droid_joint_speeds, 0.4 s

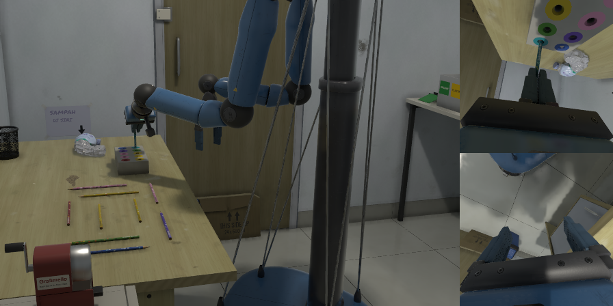R joints -15 -10 110 0 -100 34, 363 -139 41, 0 0 -100, 32 95 0, 94. L joints -9 5 95 35 -63 -47, 572 27 122, 49 -59 -64, 77 64 0, 6. Torso joints 694. Base. Camera -309 1665 576, 30 -91 -28, -95 -31 1

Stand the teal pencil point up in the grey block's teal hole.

[0.00, 0.00, 0.00, 0.00, 0.00, 0.00, 0.00, 0.00, 0.00, -0.08, 0.02, 0.06, -0.05, 1.00, 0.000, 0.000, 0.000, 0.000]
